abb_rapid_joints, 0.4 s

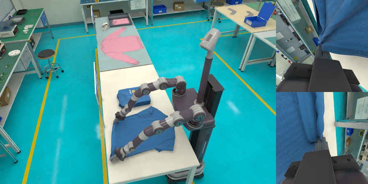R joints 2 82 9 57 0 -9 -90, 700 -212 24, 66 -2 -75, 75 -3 66, 4. L joints 2 98 0 39 0 -12 -124, 768 209 43, 82 2 -57, -49 55 -68, 7. Torso joints 796. Base. Camera 650 1102 1536, -12 -74 -66, -98 19 -4
T_ROB_R: MoveAbsJ [2.1,82.4,8.6,56.6,0.3,-9.2,-90.3], vmax, fine, tool0;
T_ROB_R: g_MoveTo 3.8;
T_ROB_L: MoveAbsJ [1.6,97.6,-0.3,39.0,0.2,-11.9,-124.5], vmax, fine, tool0;
T_ROB_L: g_MoveTo 6.6;
Set_torso [796.4];
Set_base [0.0,0.0,0.0];

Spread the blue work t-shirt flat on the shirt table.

T_ROB_R: MoveAbsJ [2.1,82.7,8.5,56.3,0.1,-9.0,-90.2], vmax, fine, tool0;
T_ROB_R: g_MoveTo 22.2;
T_ROB_L: MoveAbsJ [1.6,98.0,-0.6,38.5,0.3,-11.4,-124.6], vmax, fine, tool0;
T_ROB_L: g_MoveTo 21.5;
Set_base [-0.1,0.0,0.0];
